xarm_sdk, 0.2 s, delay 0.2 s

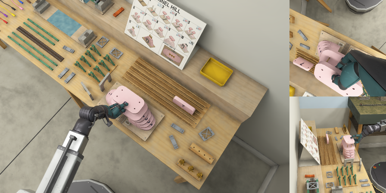R 713 138 164, 95 -21 -21, -21 0 -98, 9, tips 16 31 121, 21 57 122, 5 55 123, -12 55 119, -28 67 107. Base. Camera 463 -206 1386, 27 23 -93, 66 -75 0
arm.set_servo_cartesian([712.6, 138.0, 163.6, -102.1, -2.3, -102.0])
arm.set_gripper_position(85)
arm.move_thumb(15.5, 31.3, 121.5)
arm.move_index(20.9, 56.6, 121.5)
arm.move_middle(4.7, 54.6, 123.1)
arm.move_ring(-11.8, 54.6, 118.8)
arm.move_little(-27.6, 66.5, 107.4)
base.move(0.0, 0.0, 0.0)

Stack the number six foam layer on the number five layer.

arm.set_servo_cartesian([712.4, 136.4, 156.9, -101.5, -5.9, -103.1])
arm.set_gripper_position(0)
arm.move_thumb(14.8, 46.4, 116.3)
arm.move_index(20.7, 52.5, 120.5)
arm.move_middle(4.3, 48.5, 120.5)
arm.move_ring(-11.7, 54.1, 118.6)
arm.move_little(-27.8, 67.1, 107.4)
base.move(-0.1, -0.1, 0.0)
